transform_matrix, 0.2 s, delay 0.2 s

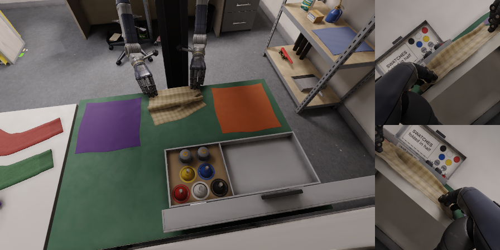R 270 -147 -25, 56 16 -81, 78 23 59, 96, tips 15 -12 123, 21 108 123, 3 110 125, -13 107 121, -28 103 103. L 257 57 -20, 57 -14 -81, -79 18 -59, 96, tips 15 12 123, 20 -101 125, 4 -106 125, -13 -106 122, -28 -103 103. Base. Camera 904 -60 638, -53 7 -84, 14 99 -1
right matrix: -0.279 0.777 0.564 0.270 0.960 0.228 0.161 -0.147 -0.003 0.587 -0.810 -0.025; gripper: 0.096; thumb: 0.015 -0.012 0.123; index: 0.021 0.108 0.123; middle: 0.003 0.110 0.125; ring: -0.013 0.107 0.121; little: -0.028 0.103 0.103
left matrix: -0.233 -0.787 0.571 0.257 -0.972 0.185 -0.142 0.057 0.006 -0.588 -0.809 -0.020; gripper: 0.096; thumb: 0.015 0.012 0.123; index: 0.020 -0.101 0.125; middle: 0.004 -0.106 0.125; ring: -0.013 -0.106 0.122; little: -0.028 -0.103 0.103
base: 0.000 0.000 0.000

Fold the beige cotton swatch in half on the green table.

right matrix: -0.288 0.785 0.549 0.253 0.958 0.235 0.166 -0.147 0.002 0.573 -0.819 -0.031; gripper: 0.091; index: 0.021 0.102 0.125; middle: 0.004 0.098 0.127; ring: -0.012 0.107 0.122; little: -0.028 0.104 0.103
left matrix: -0.235 -0.794 0.560 0.249 -0.972 0.189 -0.139 0.057 0.004 -0.577 -0.817 -0.025; gripper: 0.087; index: 0.021 -0.091 0.127; ring: -0.014 -0.106 0.122; little: -0.028 -0.105 0.103
